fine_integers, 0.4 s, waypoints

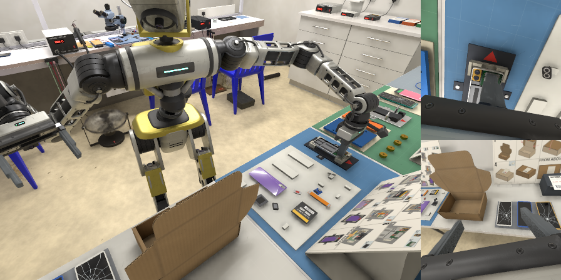R 287 -358 249, 78 36 -52, 45 -89 5, 110. L 380 531 34, 0 0 -100, 20 -98 0, 0. Base. Camera 766 -195 609, -71 33 -62, 42 91 0
28684,-35818,24947,-25082,-6320,-14355,11000,37986,53083,3399,-31243,-3134,-4,0,0,0,0

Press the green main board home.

28748,-35751,25021,-25093,-6335,-14353,11000,37980,53083,3976,-31258,-3168,-46,44,-7,-1,0
